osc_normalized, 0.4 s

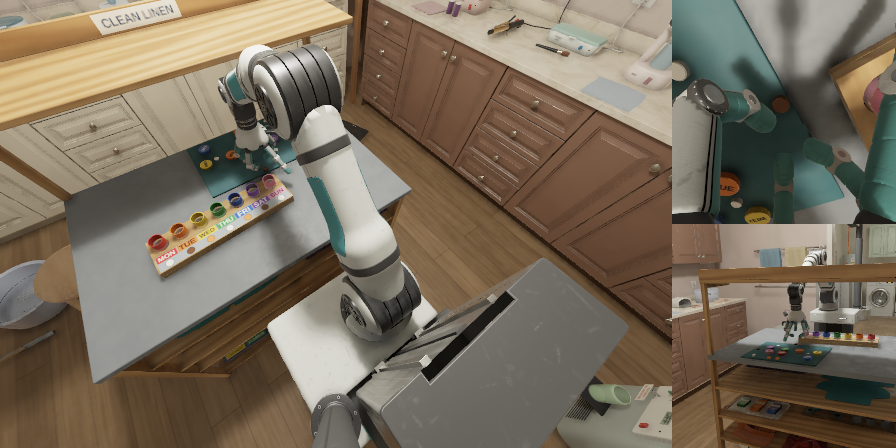R 667 -7 53, 0 1 -100, -14 99 1, 33, tips 0 -24 133, 113 -37 129, 14 20 133, -14 20 133, -113 -37 129. Base. Camera -1 147 676, 43 -30 -85, -58 -82 0

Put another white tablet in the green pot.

[0.305, -0.408, -0.122, -0.001, 0.008, -0.132, 0.59, 0.000, 0.000, 0.000, 0.000, 0.000, 0.000, 0.000, 0.000, 0.000, 0.000, 0.000, 0.000, 0.000, 0.000, 0.000, 0.000, 0.000, 0.000]
